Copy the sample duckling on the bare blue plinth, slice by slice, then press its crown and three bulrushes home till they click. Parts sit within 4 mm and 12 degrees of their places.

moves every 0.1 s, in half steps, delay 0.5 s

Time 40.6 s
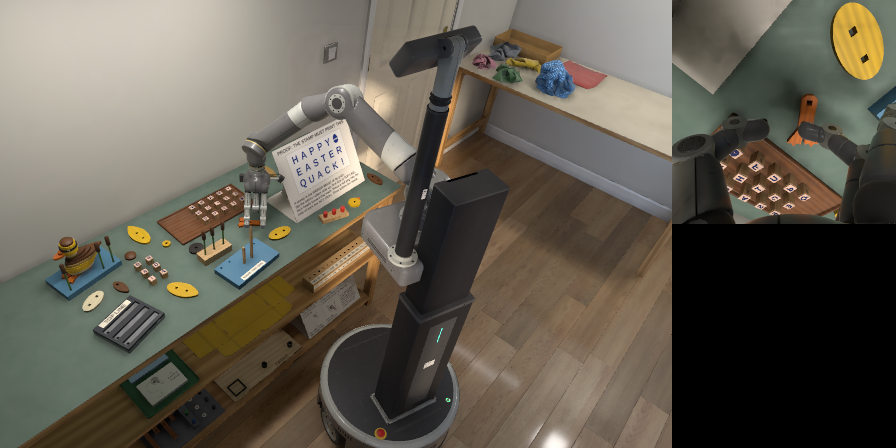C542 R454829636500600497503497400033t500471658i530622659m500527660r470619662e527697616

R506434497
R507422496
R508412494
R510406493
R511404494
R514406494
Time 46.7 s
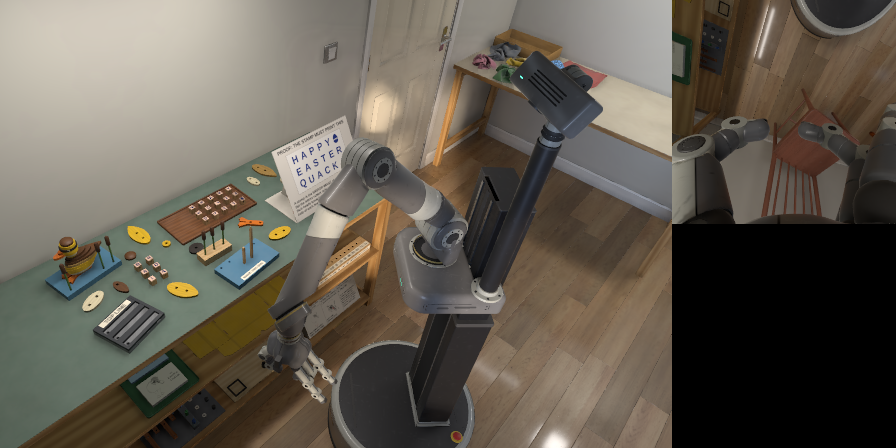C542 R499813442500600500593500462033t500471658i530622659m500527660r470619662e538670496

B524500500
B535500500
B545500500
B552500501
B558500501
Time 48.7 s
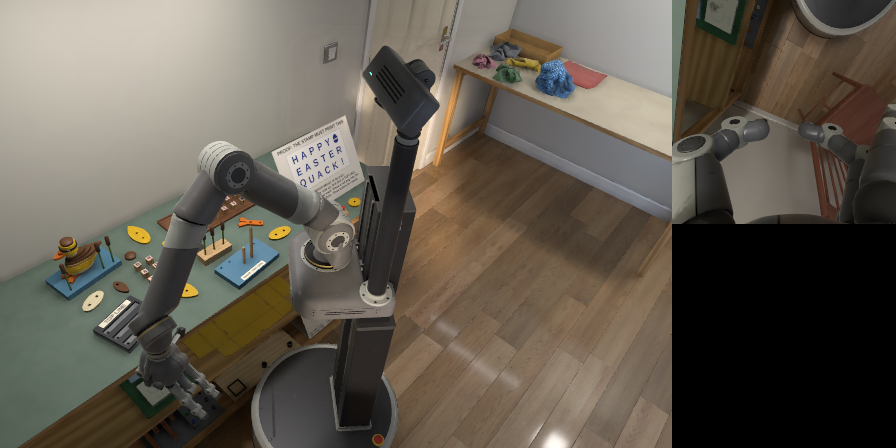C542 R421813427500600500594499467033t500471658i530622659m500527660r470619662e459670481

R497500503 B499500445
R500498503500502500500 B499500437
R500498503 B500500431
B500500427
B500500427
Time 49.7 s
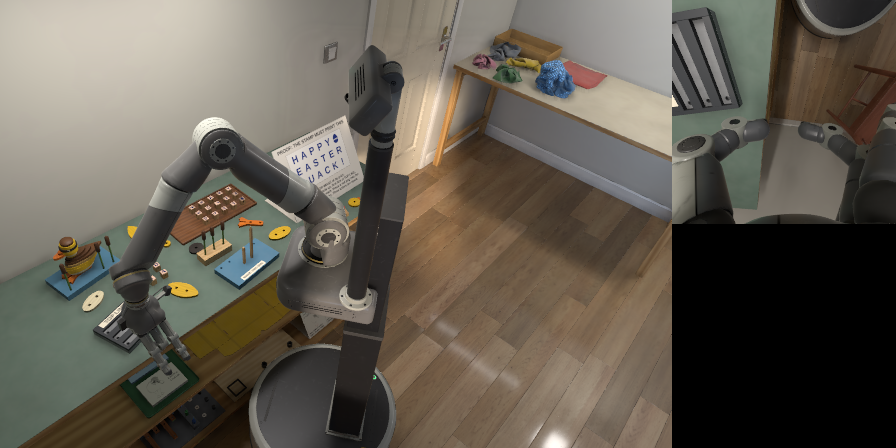C542 R397813467500600500578500438033t500471658i530622659m500527660r470619662e450669504

B500500481
R500500497
R500500497
hold
hold
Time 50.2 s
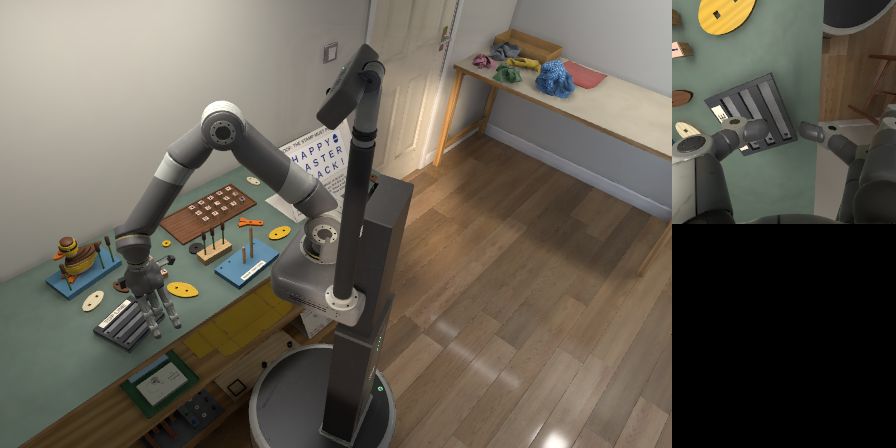C542 R390813497500600500563500423033t500471658i530622659m500527660r470619662e449669524

R500500500500498500500
hold
R500500500500500500500
hold
hold
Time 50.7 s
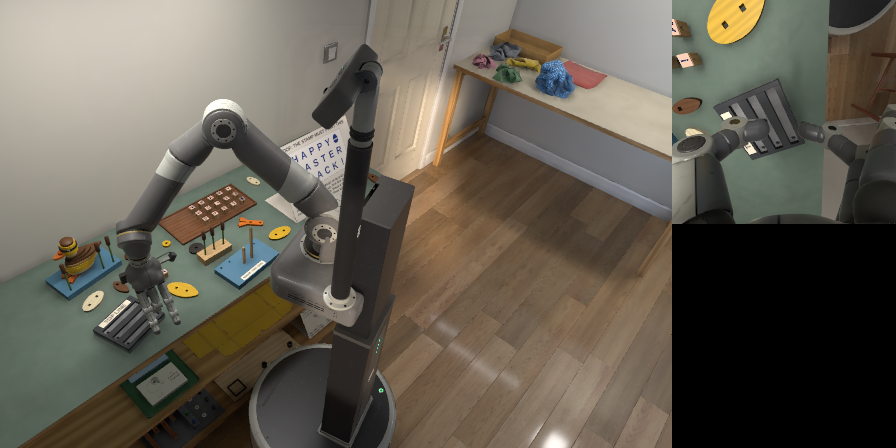C542 R390813500500600500562500421033t500471658i530622659m500527660r470619662e450670526

R512488517503500497500
R523478533506500494500
R535476553507500490500
R544480567510500487500
R550482578512500484500
R556484583514500483500
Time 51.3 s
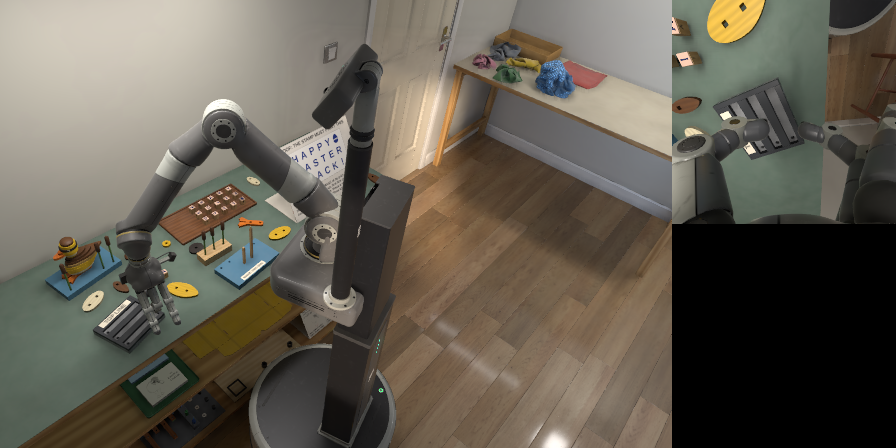C542 R390813500500600500562500422033t500471658i530622659m500527660r470619662e449670526

R557484588514500483500
R555486588514500483500
R553486589515500481500
R549486591515502481500
R548486592515506481500
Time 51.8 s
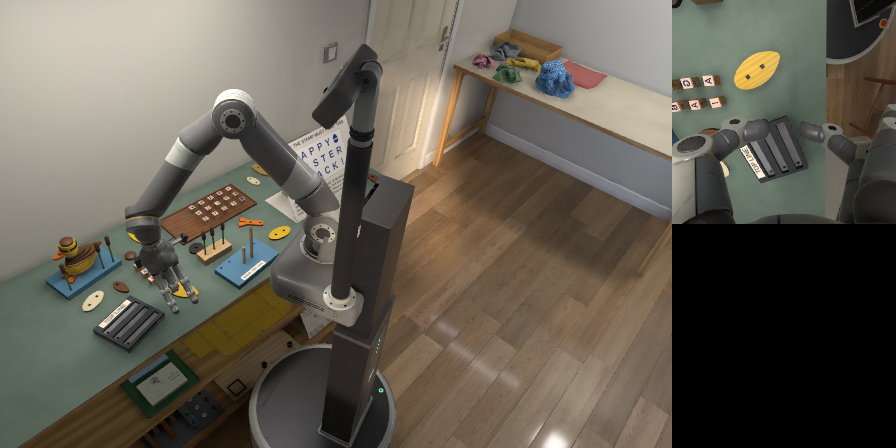C542 R401807517511599509562500422033t500471658i530622659m500527660r470619662e456664530

R546486594515508481500
R545488595515514481500
R542492598514520480500
R538494599512522481500
R534494601510524484500
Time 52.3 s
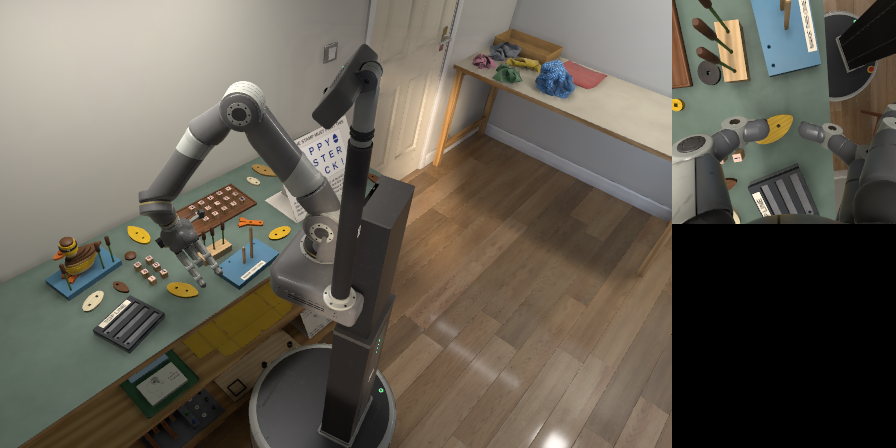C542 R416803542526594520562500421033t500471658i530622659m500527660r470619662e460661534

R534494601508526488500
R532494602505524491500
R530494605503524494500
R527494605501524499500
R525498604501524501500e500520544
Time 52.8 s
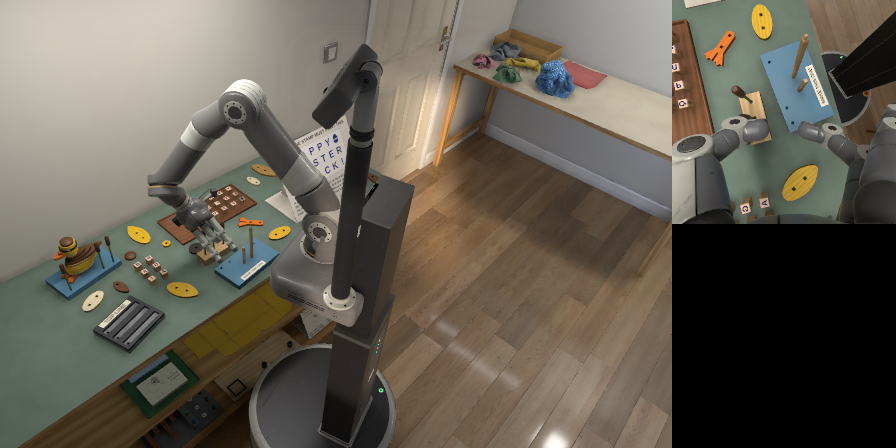C542 R428800568545586524548499412033t500471658i530622659m500527660r470619662e459663540

R524500603501524501500
R522506604501522499500
R520514604501522499500
R516536593500520500500
R513560576501516501500
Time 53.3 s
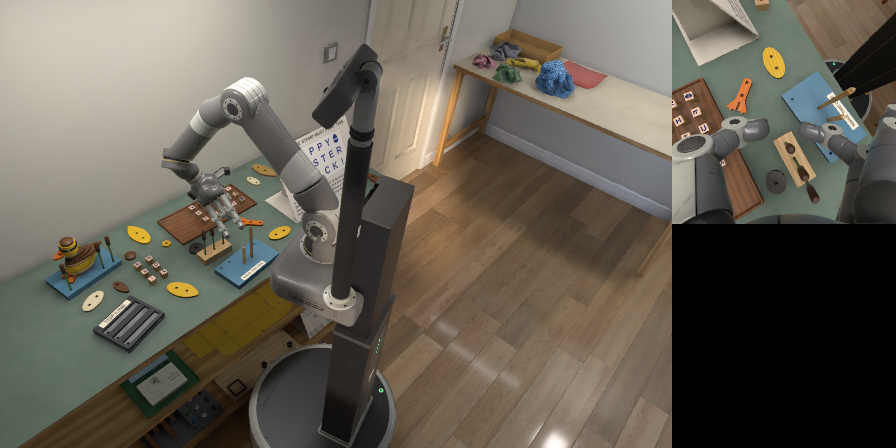C542 R437798597554583514526499403033t500471658i530622659m500527660r470619662e458668553

R510574551501510501500
R505578530501506501500
R503570517
R502556510501500501500
R500538506501500501500
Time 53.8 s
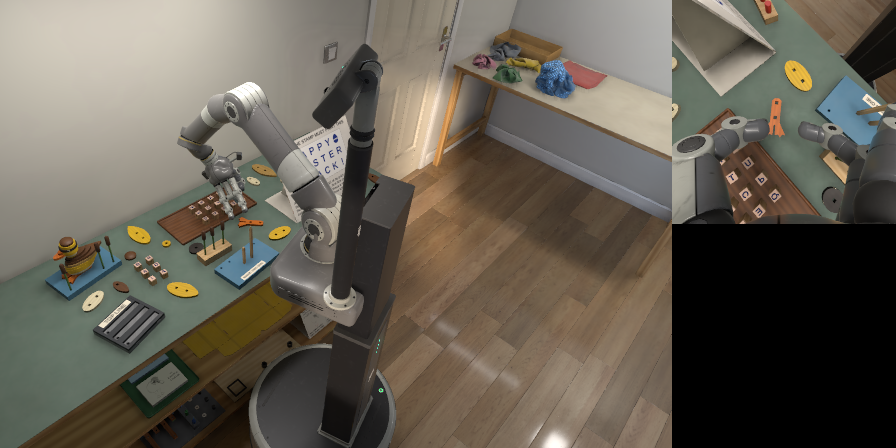C542 R442804623557582502504499400033t500471658i530622659m500527660r470619662e456679569

R502524504
R501512501501500501500
hold
hold
R499498501500500500500
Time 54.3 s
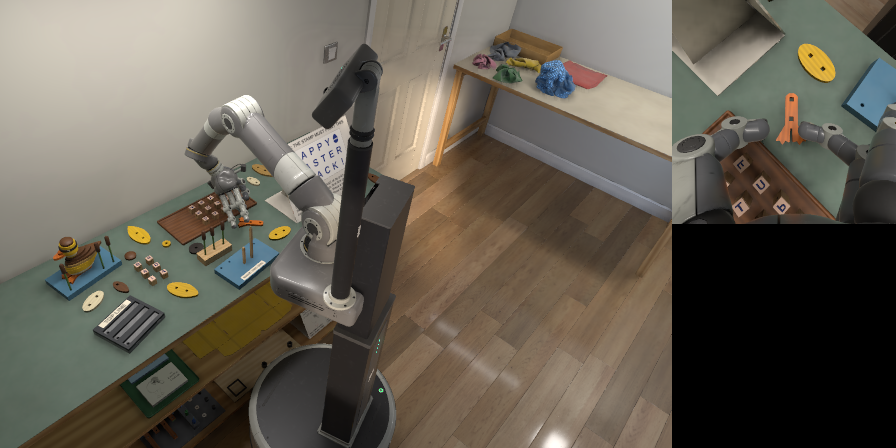C542 R444822630557582499499499400033t500471658i530622659m500527660r470619662e452695579

R499500501
Rr500499501
R501500499r500490507
Rr500489508
Rr500488508
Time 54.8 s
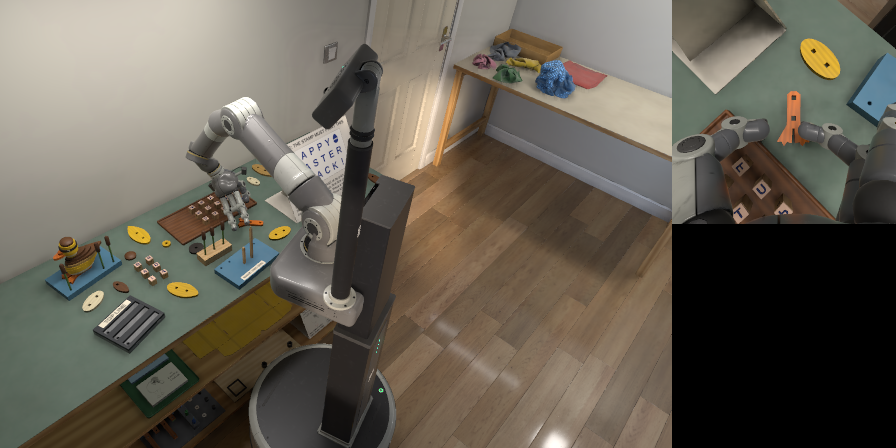C542 R444824631556583500499500400033t500471658i530622659m500527660r470619662e452697579

Rr500488507
hold
Rr500493504
Rr500494503
Rr500495502
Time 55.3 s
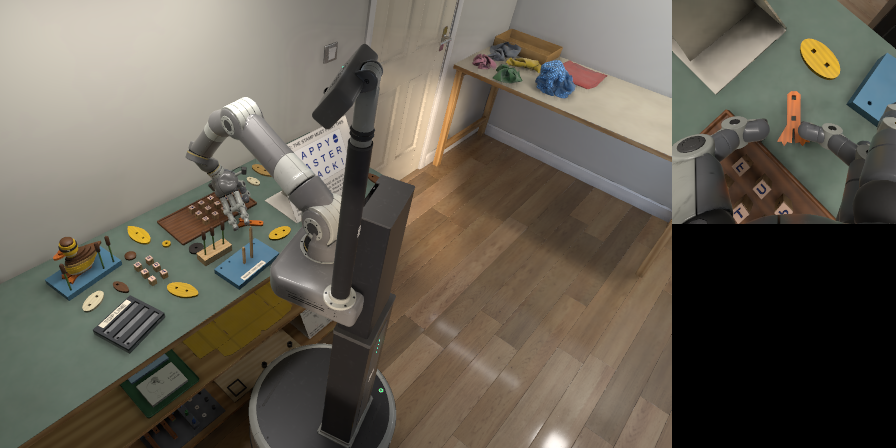C542 R444824631556583500499500400033t500471658i530622659m500527660r470609669e452697579

Rr500497501
Rr500497501
Rr500496501
hold
R503502508
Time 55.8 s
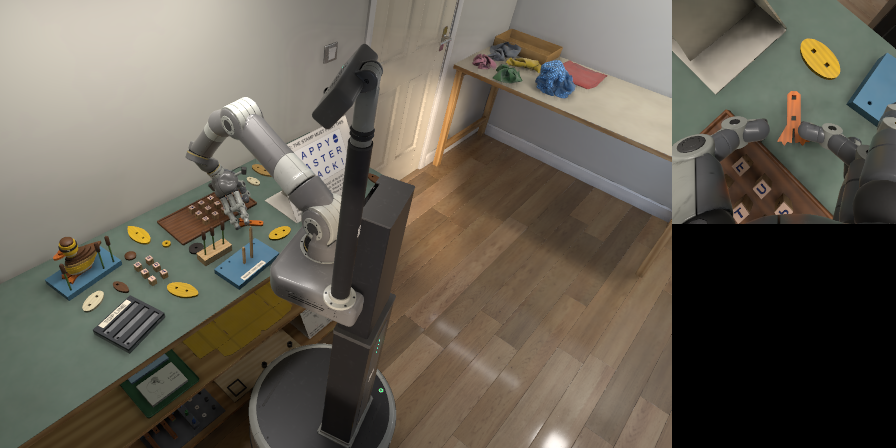C542 R444824631556583500499500400033t500471658i530622659m500527660r470597676e452697579

R511504524
R521508539
R527514553
R527518556
R525522552
R519524541
R513520529
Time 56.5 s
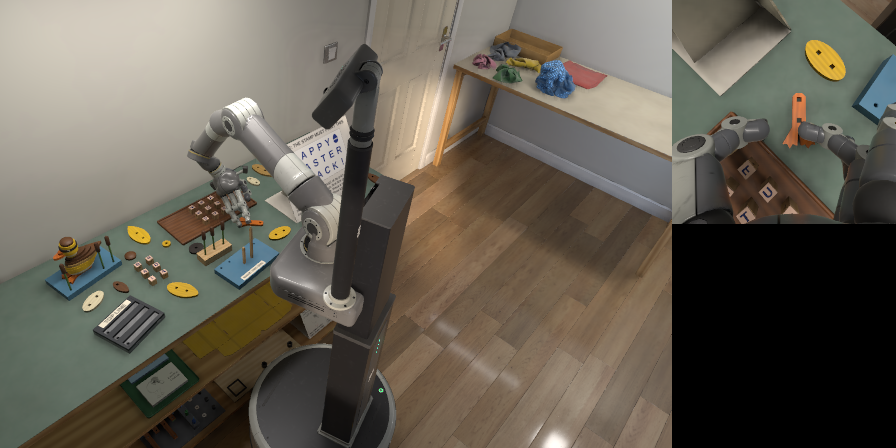C542 R445825634557582500499500400033t500471658i530622659m500527660r470590678e452698581

R509520517
R503528506
R500526500
Rr500496502
Rr500493503
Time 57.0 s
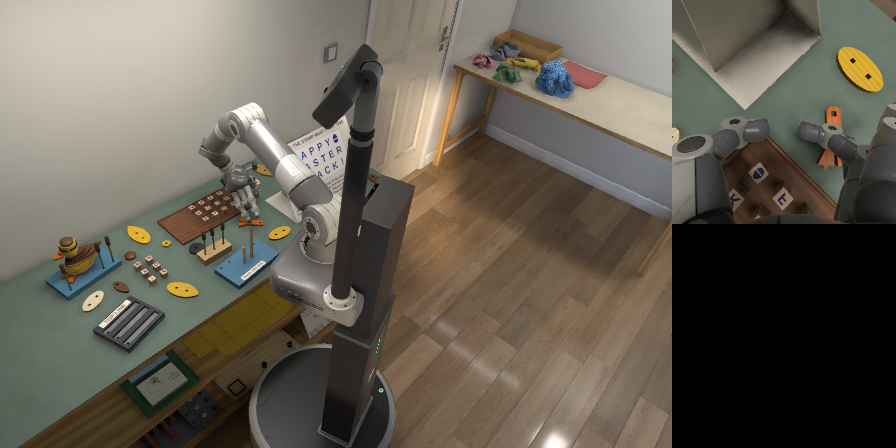C542 R452830647557582499499500400033t500471658i530622659m500527660r470590678e455706588

R498516493r500490504
Rr500488505
R504516504
R513516521r500488505
R522516535r500486505
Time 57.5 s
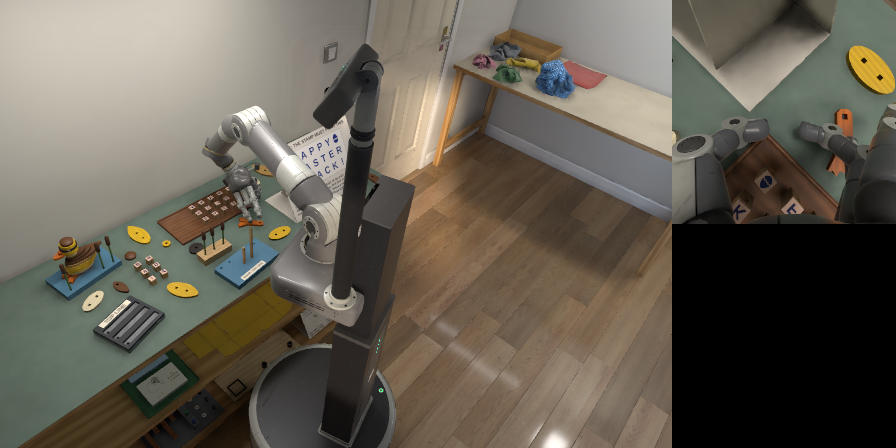C542 R453833650556583497500496400033t500471658i530622659m500527660r470593677e456710591

R527512545r500485506
R524510539r500484507
R513508521
R504498507
R503482503
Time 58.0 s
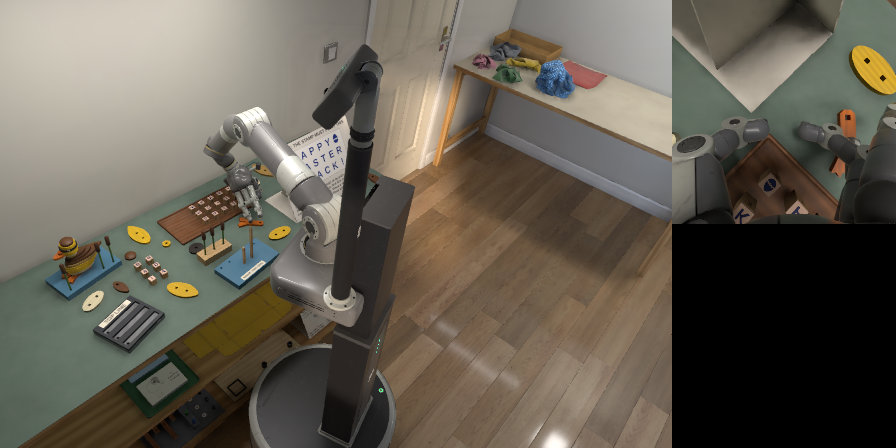C542 R454834652555583495499495400033t500471658i530622659m500527660r470598675e457712593

R503472503
R500466500r500492503
R499470499
R499484501
Rr500499500
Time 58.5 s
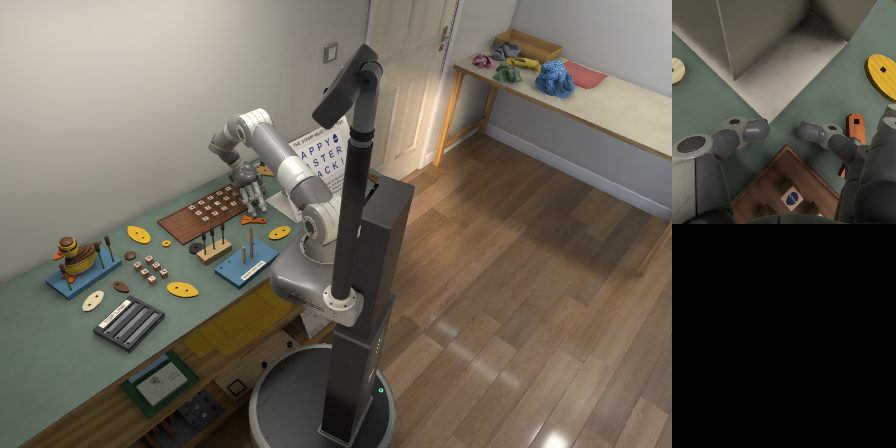C542 R457833658556583496499497400033t500471658i530622659m500527660r470594677e459714595

hold
hold
hold
R499478501500500503500r500546472
R494456503500500508500r500550468
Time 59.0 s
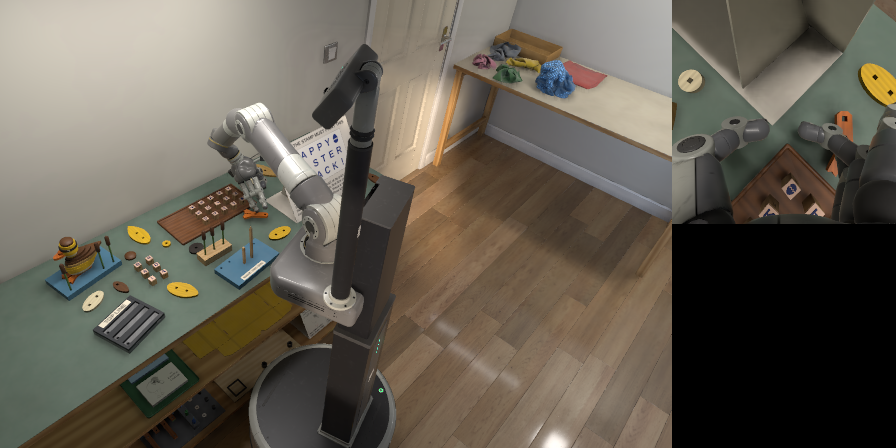C542 R457827658556583500499500400033t500471658i530622659m500527660r470583682e459708593

R490434504499500516500r500541471
R486424506498500523500r500512490
R483424506499500530500r500499502
R485432505498502534500r500495505
R484444499497502535500
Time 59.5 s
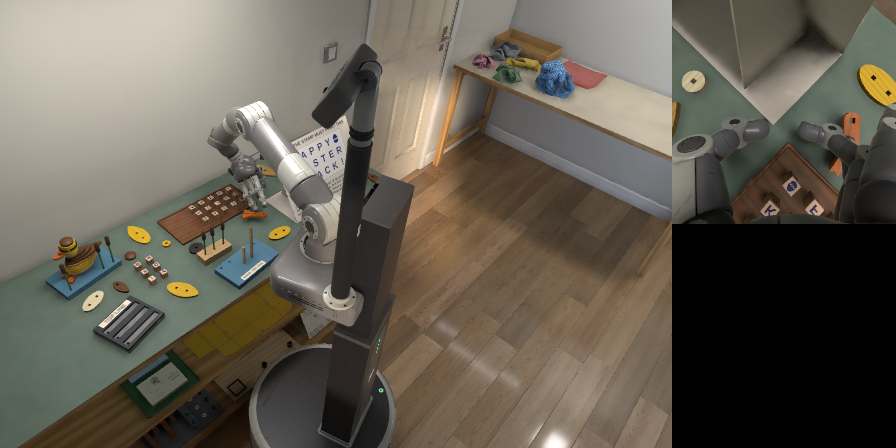C542 R457824659555583500499500400033t500471658i530622659m500527660r470605671e459707593

R489454495497500535500
R492460482497500535500
R496460469498500534500
R503466445498500528500
R509480423498498520500
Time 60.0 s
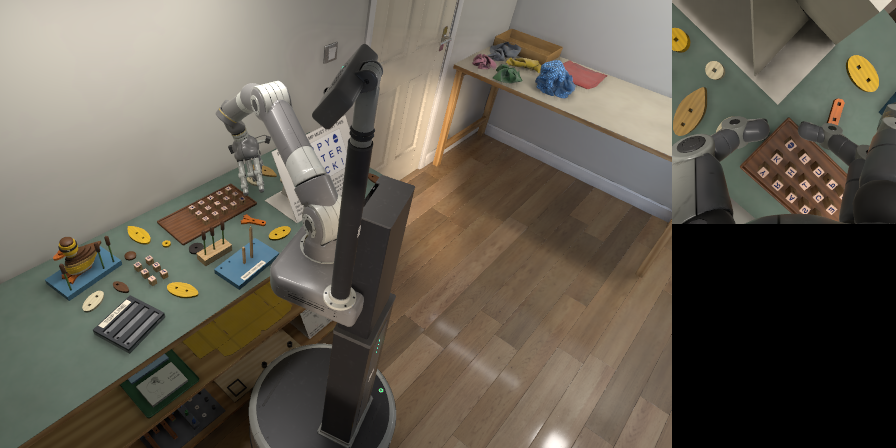C542 R452805660532595499499499400033t500471658i530622659m500527660r470626656e472687590

R511520422497498511500
R511560436
R509586459499500501500
R506592476
R505588483
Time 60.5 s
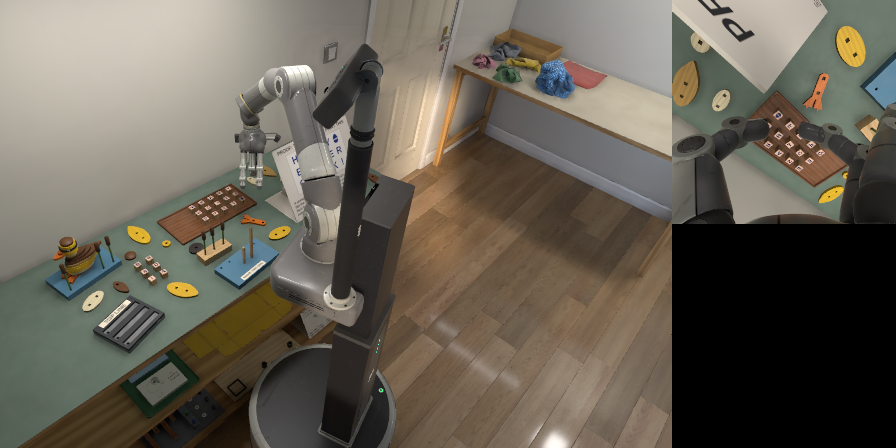C542 R451795650504600498500498400033t500471658i530622659m500527660r470625657e489670585

R504580487e477538530
R503566491e478534523
R501552493
R501536496
R501522499
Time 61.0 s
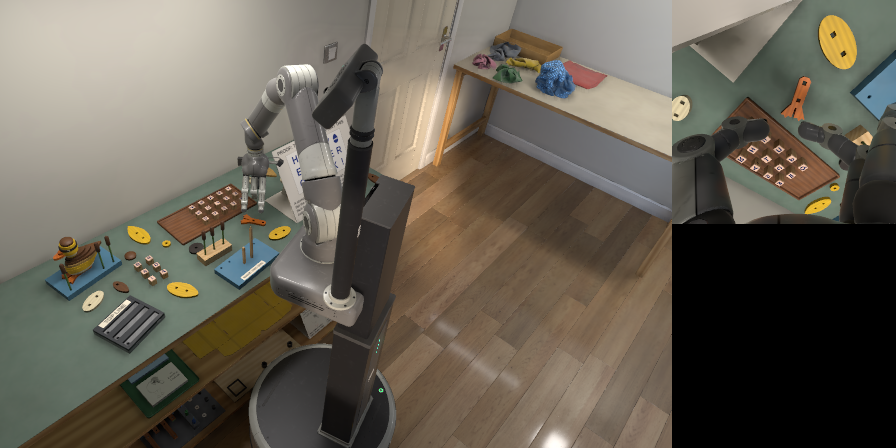C542 R453814637500600497501497400033t500471658i530622659m500527660r470625657e491669585

R500512500
hold
hold
hold
Rr500488509
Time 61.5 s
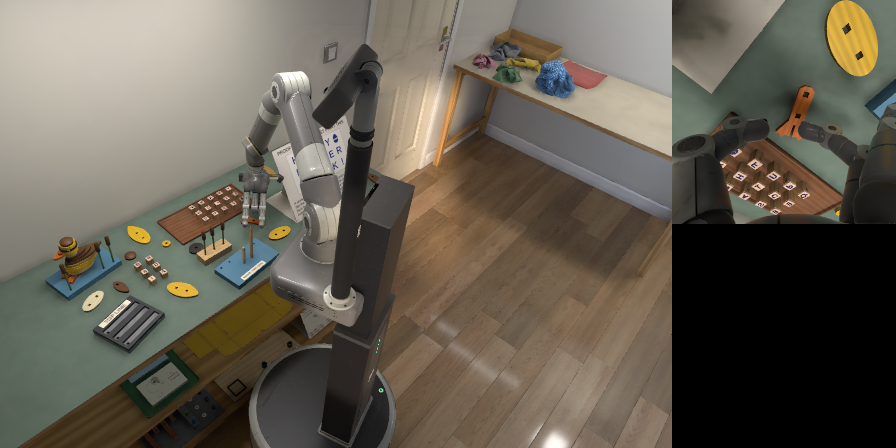C542 R454829635500600497501497400033t500471658i530622659m500527660r470625657e486678591

Rr500487510
Rr500487510
Rr500486509
Rr500486508
Rr500486508
Rr500486507
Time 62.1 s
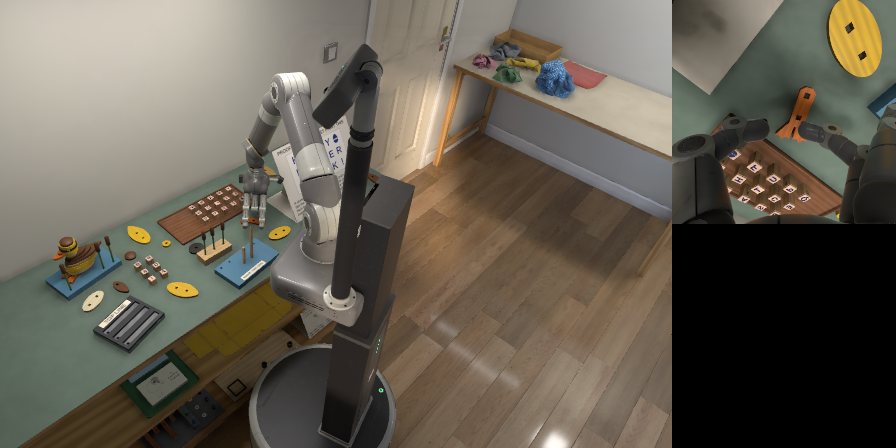C542 R453830635500600497501497400033t500471658i530622659m500527660r470619661e486679592

hold
hold
R487494490500512500500
R474488481501528501500
R473486482503540500500
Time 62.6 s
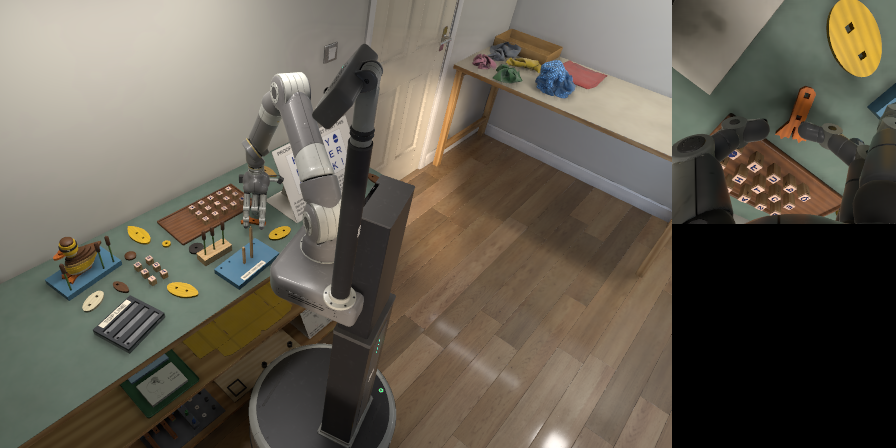C542 R453830635500600497501497400033t500471658i530622659m500527660r470599674e486679592

R481486488501546499500
R488486492500552500500
R491486492500558500500
R491486492500560500500
R490486493500560500500
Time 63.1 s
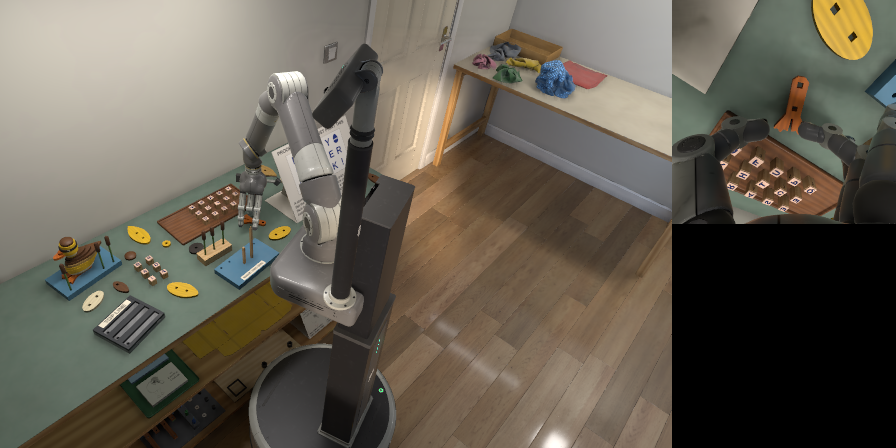C542 R450828633499600498487498401033t500471658i530622659m500527660r470591678e484678590

R491488495500558500500
R491490495499558499500e470496474
R490494493499558499500
R489498495501558499500
R491500495501560499500
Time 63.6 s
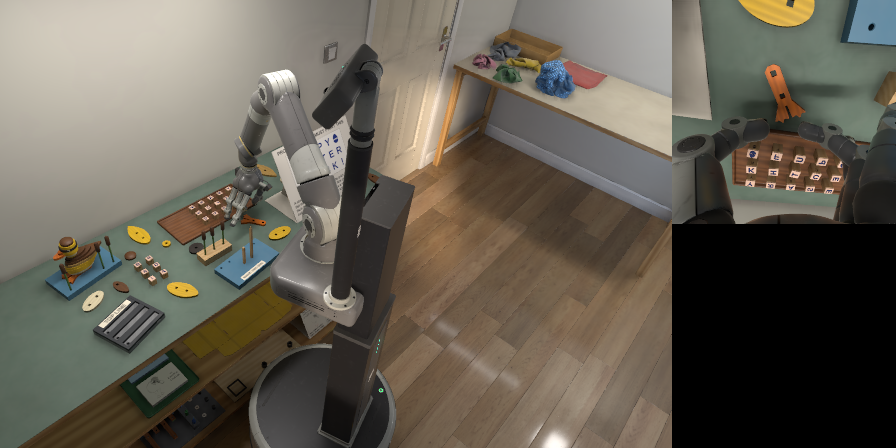C542 R447824630499600499438498422033t500471658i530622659m500527660r470591678e478675583

R493498493500560500500
R491498492500558500500
R490500493500558500500
R490500493499558499500
R490500493499558499500
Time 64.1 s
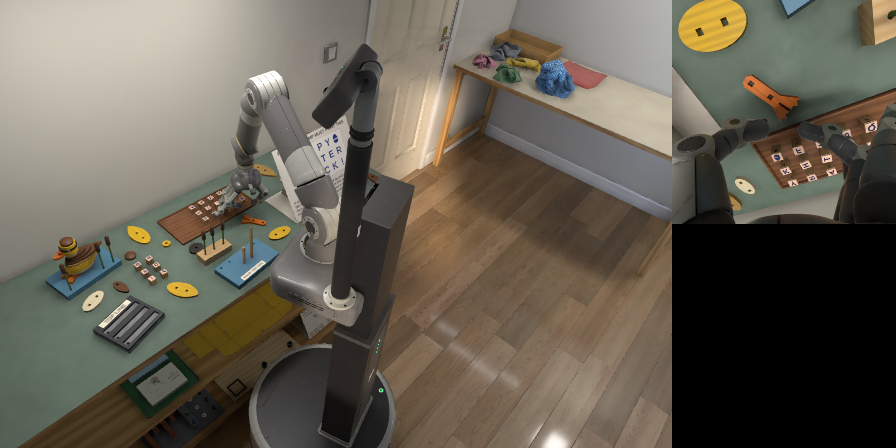C542 R444822629499600500405499468033t500471658i530622659m500527660r470591678e471674577

R490500493501560499500
R491500495501560499500
R491500495500558500500
R491500495500558500500e471512475
R490498493500558500500e470512471
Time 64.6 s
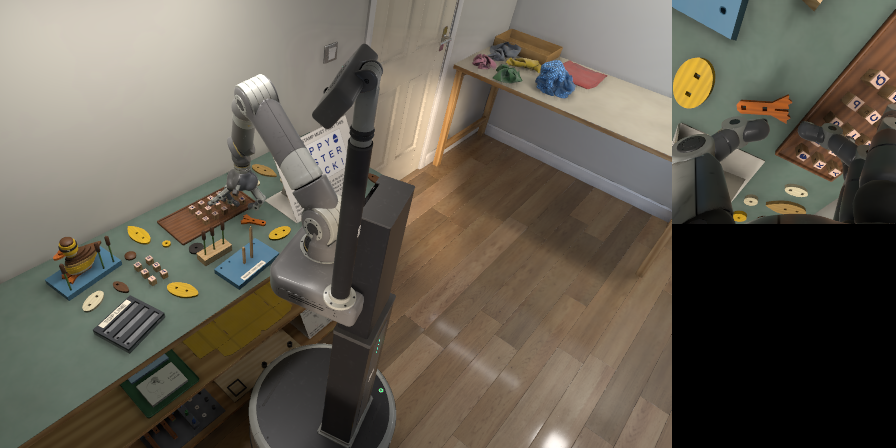C542 R441822627499600500403499525033t500471658i530622659m500527660r470591678e464675571

R488500492500558500500
R490500493500560500500
R491500495500560500500
R491500495500558500500
R491502495500558500500
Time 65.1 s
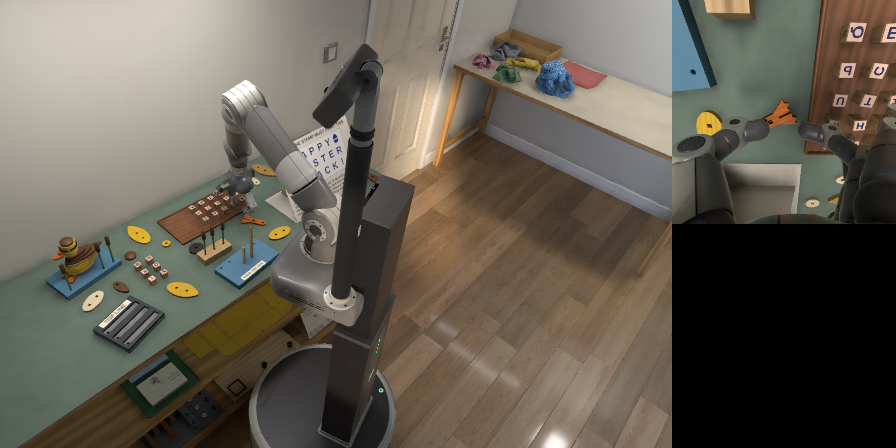C542 R439822625500600500432500574033t500471658i530622659m500527660r470591678e456677565

R491504495500558500500
R490508493500558500500
R490510493500560500500
R491512495500560500500e471526475
R491514492500558500500e471530475
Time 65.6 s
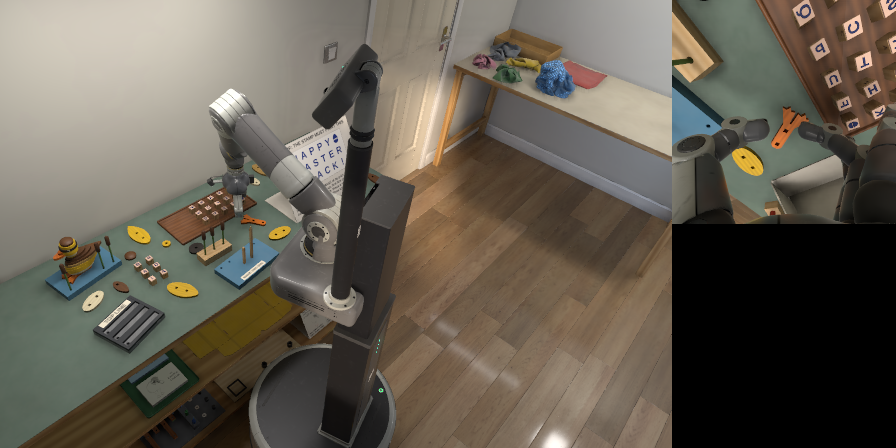C542 R436822624500600500484500599033t500471658i530622659m500527660r470591678e449680558

R487518490500556500500e473530477
R483528489500550500500e471536481
R480540486500540500500
R480540486501524501500
R484534490501512501500
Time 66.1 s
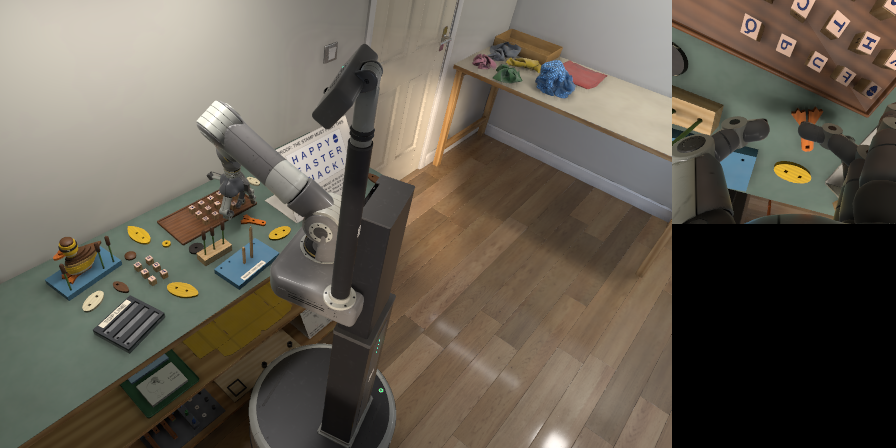C542 R434825622500600500540500592033t500471658i530622659m500527660r470591678e442686552

R493532493
R499532499
R500520500
Rr500495502
Rr500491503
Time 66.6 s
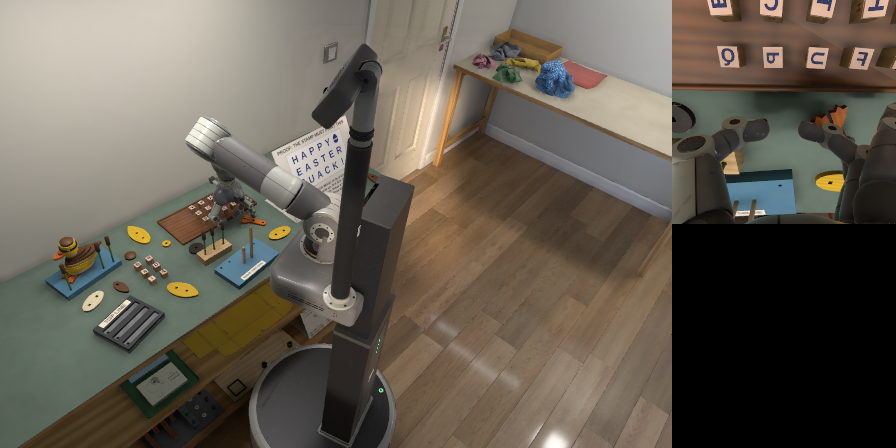C542 R429833619500600500571500571033t500471658i530622659m500527660r470591678e435696547

Rr500488505
R501510499r500487505
R504512484r500489505
R505512469
R507512457
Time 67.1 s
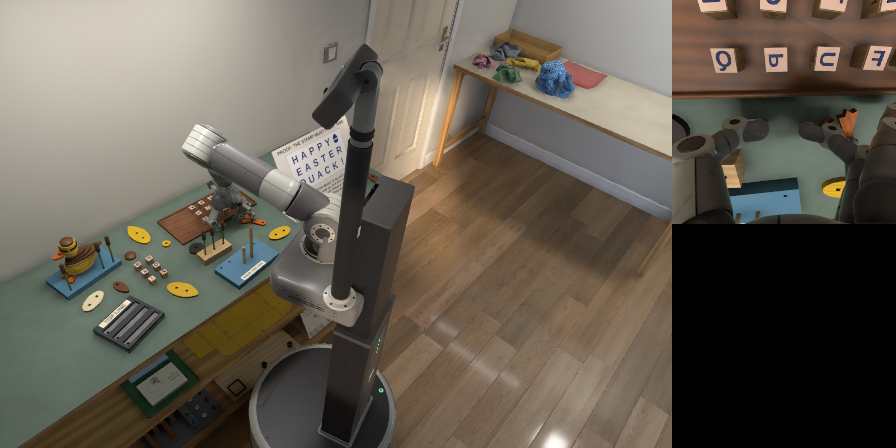C542 R428837618503600502572497569033t500471658i530622659m500527660r470594677e432700546

R509512456r500485506
R509512456r500485506
R507512457
R503508470
R501504484
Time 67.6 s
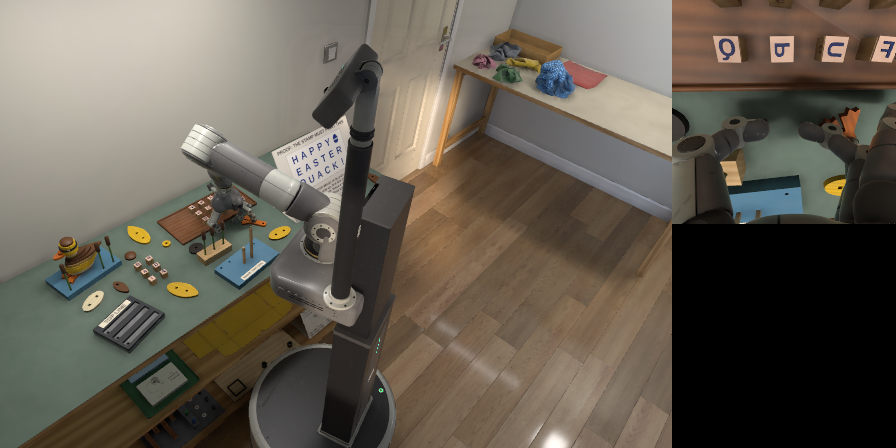C542 R429838615503600503571496570033t500471658i530622659m500527660r470596676e432699544

R501492493
R500476494
R498468496
R500466500r500495502
R500478503
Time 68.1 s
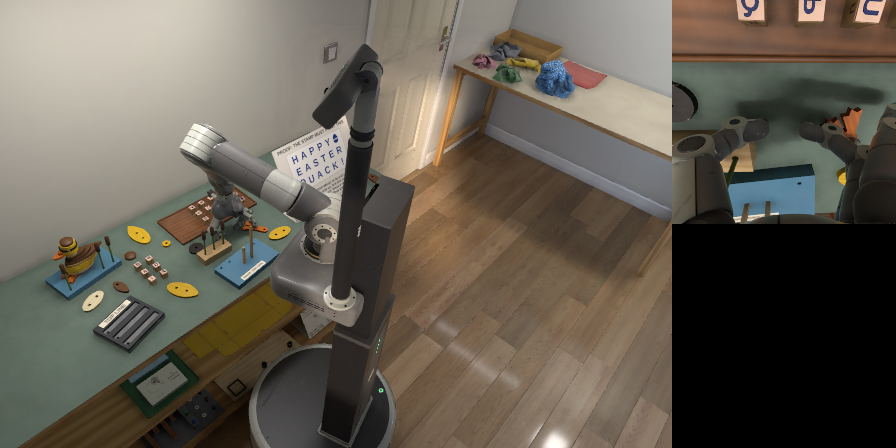C542 R431838607503600503570496571033t500471658i530622659m500527660r470596676e432696539

hold
R500500500r500499500
hold
R500498500i500503497r500535482
R499492513500494500500r500536482
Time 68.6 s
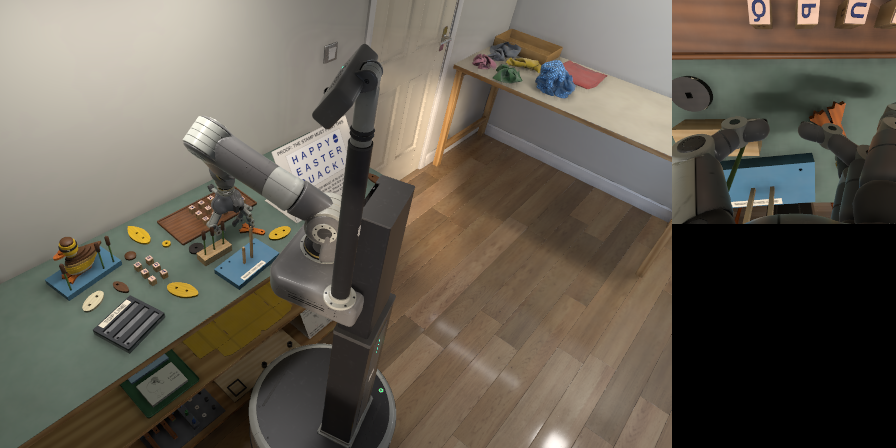C542 R431831606500600501571500570033t500471658i530622659m500527660r470581682e435690538

R496486527501486499500
R498486540501480499500i500505496r500516489
R503492544501476499500r500512490
R512498542501472499500i500503497
R524500536501470499500
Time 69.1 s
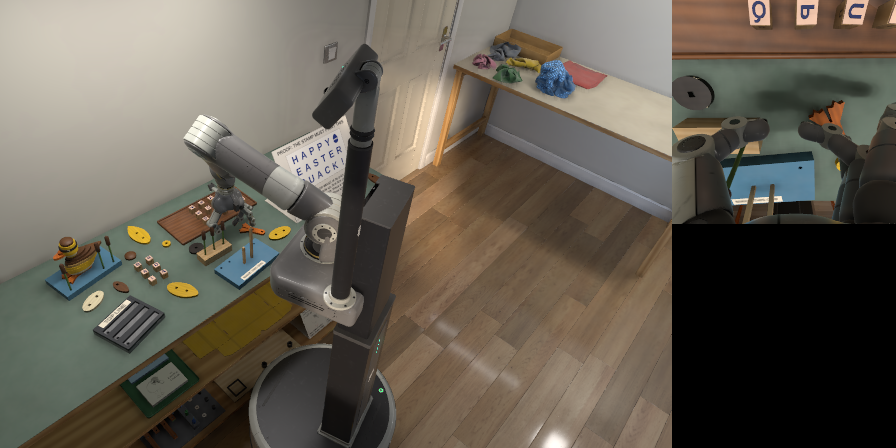C542 R431830606500600500571500570033t500471658i530622660m500527660r470597675e436689539

R536500523501470499500r500503497e515490528
R550502511503470500500r500503497e519482524
R559504499503472500500
R562504493500476500500r500503497
R556504490500480500500r500503497
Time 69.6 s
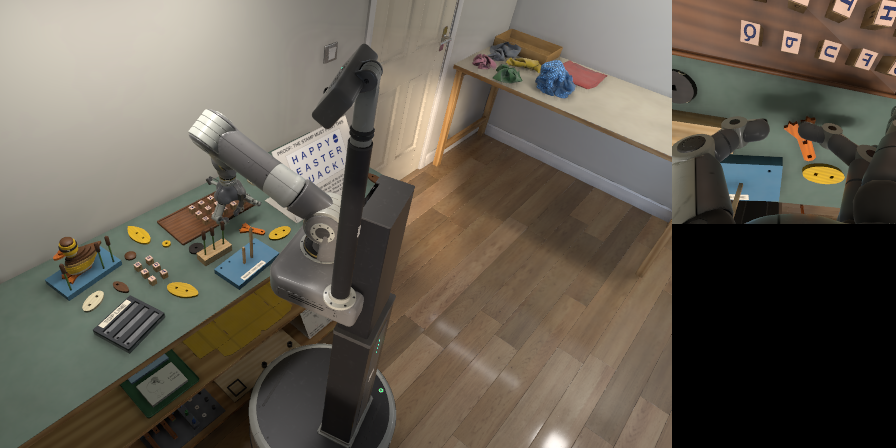C542 R432828617501600501553498585033t500471658i530625657m500527660r470621660e438689545

R546504489500484500500
R532502489499490499500r500503497
R520500494499494499500r500503497
R508502497r500503497
Rr500503497
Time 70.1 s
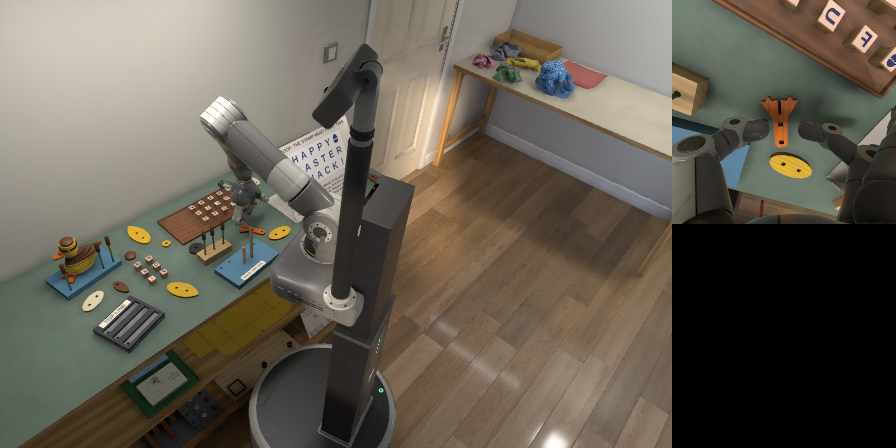C542 R446829618500600503529497596033t500471658i530625657m500527660r470619662e444684553

Rr500504496
hold
R500504500r500506495
R503524497501502501500
R503546494501504501500
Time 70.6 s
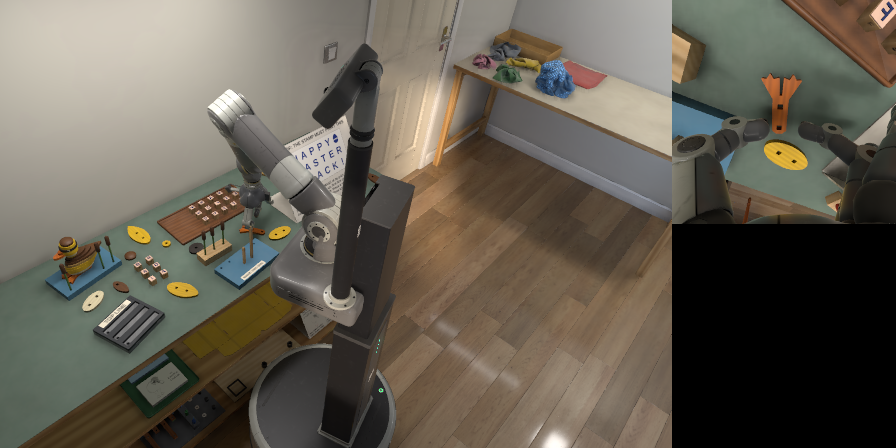C542 R453830617501600503522497598033t500471658i530625657m500527660r470616664e448680557

R501552496r500505496
R499544499r500505496
R499534499r500505496
R501524499r500504496
R501514499r500503497
hold
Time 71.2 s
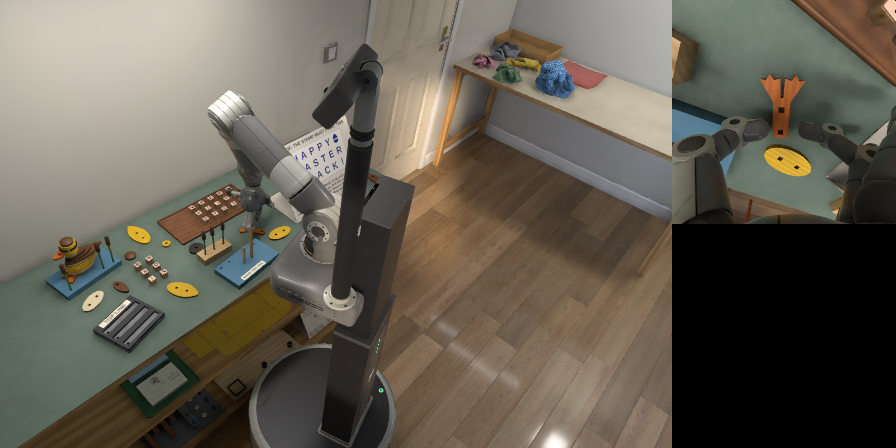C542 R453835616500600503523497597033t500471658i530625657m500527660r470618663e448683560

hold
R501498501501500499500t500499502m500501501
R501490501
R500490500t500499502
Rt500500501
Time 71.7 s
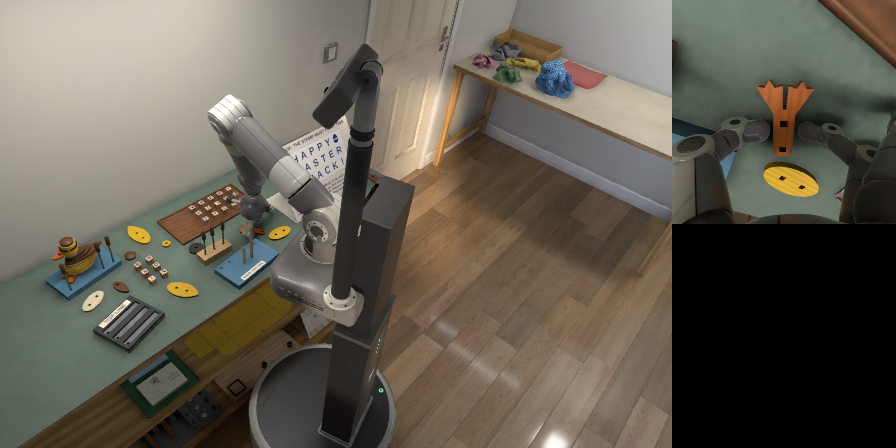C542 R453842615500600503524497597032t500472657i530625657m500526660r470623658e446688564

Rt500500499
hold
Rt500505499m500495499
Rm500495500
Rm500495500
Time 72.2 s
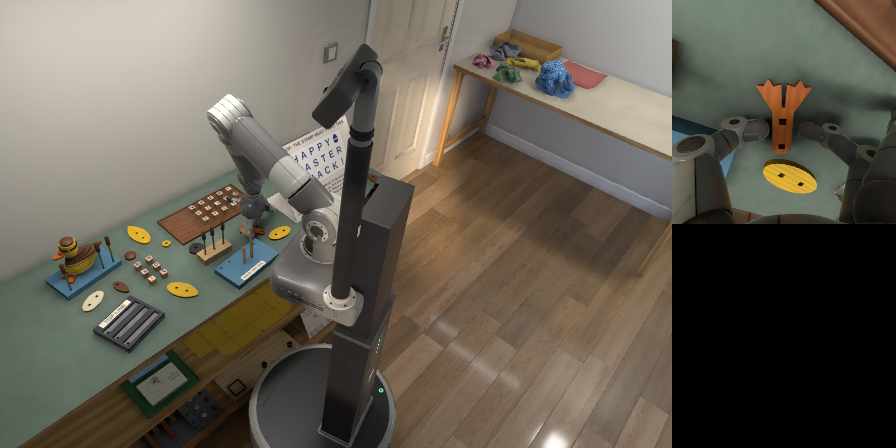C542 R453841616501600503524497597033t500471658i530625657m500527660r470624657e447687563

Rt500503500m500495500
Rt500503500m500495500
Rm500495500
Rt500503500m500495500
Rt500504500m500495500
